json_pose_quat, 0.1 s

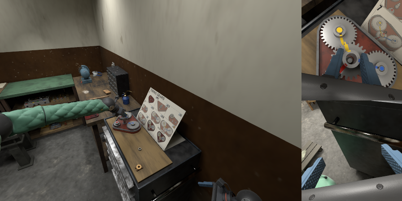R 515 -202 9, 35 74 -57, 92 -40 4, 110. L 1009 271 120, 58 -26 -77, -40 -92 0, 32. Base. Camera 154 7 731, 87 5 -49, 6 -100 0
{"right": {"position": [0.515, -0.202, 0.009], "rotation": [0.237, -0.735, -0.495, -0.398], "gripper": 0.110}, "left": {"position": [1.009, 0.271, 0.120], "rotation": [0.069, 0.921, -0.194, 0.332], "gripper": 0.032}, "base": [0.000, 0.000, 0.000]}

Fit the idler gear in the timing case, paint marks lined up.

{"left": {"position": [1.009, 0.271, 0.119], "rotation": [0.069, 0.920, -0.194, 0.332], "gripper": 0.000}}
